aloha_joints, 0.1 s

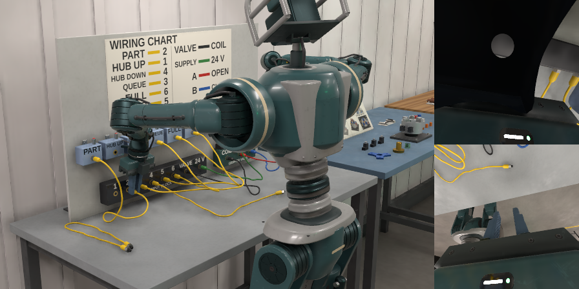R joints 104 75 -93 125 -69 106 -128, 298 -308 277, -26 0 -97, 1 -100 0, 28. L joints 86 20 -111 71 -97 60 -124, 583 118 76, 21 0 -98, 1 -100 0, 13. Torso joints 493. Base. Camera -870 1281 723, 66 -71 -26, -73 -68 -1
[1.503, 0.353, -1.937, 1.232, -1.690, 1.053, -2.166, 0.11, 1.815, 1.309, -1.626, 2.178, -1.209, 1.850, -2.235, 0.25, 0.493, 0.000, 0.000, 0.000]

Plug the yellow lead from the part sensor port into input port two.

[1.496, 0.338, -1.932, 1.192, -1.682, 1.051, -2.191, 0.00, 1.814, 1.305, -1.628, 2.173, -1.210, 1.850, -2.236, 0.25, 0.493, 0.000, 0.000, 0.000]
